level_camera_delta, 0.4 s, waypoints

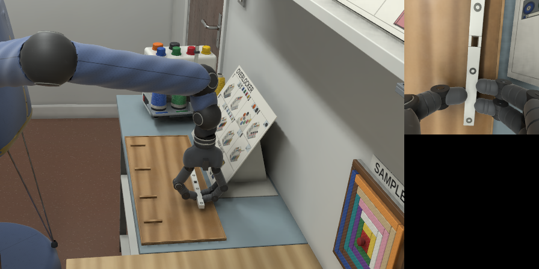R 60 887 1368, 0 100 0, 99 0 16, 10, tips 0 -18 157, 15 15 159, -15 15 159. Base. Camera 905, 3 45 89, 100 -8 0

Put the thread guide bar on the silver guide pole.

R499478500500500500490t500509495i500491495m500492496 B500500500
